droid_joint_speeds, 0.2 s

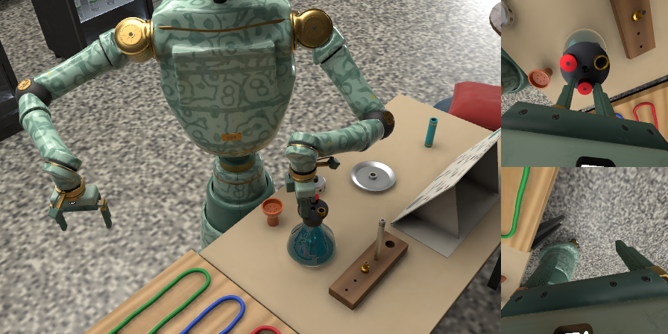R joints 51 68 -59 105 104 -101 64, 415 -390 213, 0 0 -100, 0 -100 0, 110. L joints 36 36 -47 117 103 -139 -157, 378 190 195, 0 1 -100, 100 6 0, 34. Torso joints 387. Base. Camera 1341 94 1213, -75 -3 -67, 1 100 -6

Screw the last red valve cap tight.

[0.00, 0.00, 0.00, 0.00, 0.00, 0.00, 0.00, 0.00, 0.02, 0.00, -0.01, -0.01, 0.02, -0.01, 0.01, 0.85, 0.000, 0.000, 0.000, 0.00]
